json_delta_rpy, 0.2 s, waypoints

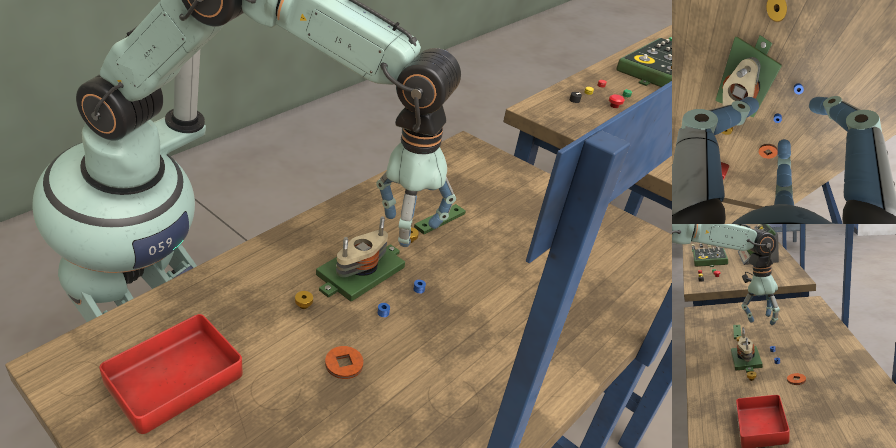R 556 110 136, 1 1 -100, 99 -13 1, 66, tips 0 -41 146, 35 21 147, -35 21 147. Base. Camera 971 -649 791, -47 63 -61, 78 62 5

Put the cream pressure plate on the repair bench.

{"arm": {"position": {"x": -36.9, "y": -11.1, "z": -1.0}, "rotation": {"roll": 0.0, "pitch": 0.2, "yaw": 0.0}, "thumb": {"thumb_x": 0.0, "thumb_y": -0.1, "thumb_z": -0.2}, "index": {"index_x": 0.1, "index_y": 0.1, "index_z": -0.1}, "middle": {"middle_x": -0.1, "middle_y": 0.1, "middle_z": -0.1}}, "base": {"forward": -0.1, "left": 0.0, "turn_left": 0.0}}
